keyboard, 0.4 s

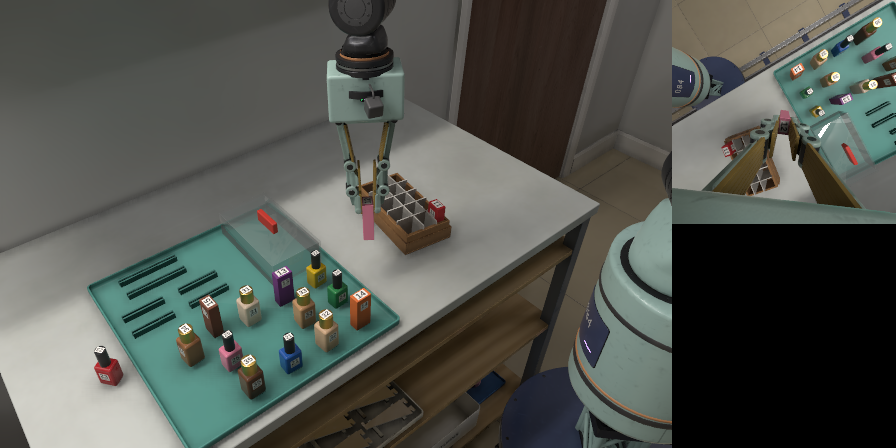R 43 641 835, 3 99 -11, -100 3 0, 19. Base. Camera 827, -1 64 77, 100 2 0

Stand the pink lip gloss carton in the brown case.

> d74 f2 w92 k2 q17 j1 x4
